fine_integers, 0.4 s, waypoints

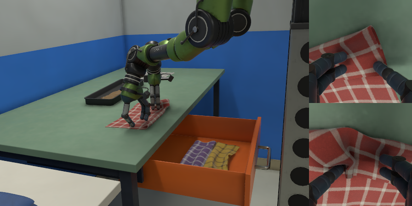R 459 -135 823, -7 16 -98, -39 91 17, 56, tips 0 -36 145, 12 38 146, -12 38 147. L 448 64 824, -7 -17 -98, 38 91 -18, 41, tips 0 29 145, 12 -29 146, -12 -29 147. Base. Camera -48 1023 1204, 39 -88 -28, -92 -39 -5
45946,-13529,82252,6178,-30352,-2654,5647,0,-3577,14498,1151,3775,14637,-1151,3785,14673,44794,6432,82372,-6076,-30342,2805,4119,0,2904,14509,1151,-2940,14637,-1152,-2908,14654,0,0,0

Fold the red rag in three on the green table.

45879,-13856,82024,6159,-30324,-2682,6577,0,-4505,14590,1152,3785,14620,-1152,3849,14673,44771,6447,82274,-6063,-30323,2825,4409,0,3149,14542,1152,-2970,14613,-1151,-2887,14647,1,-19,-1
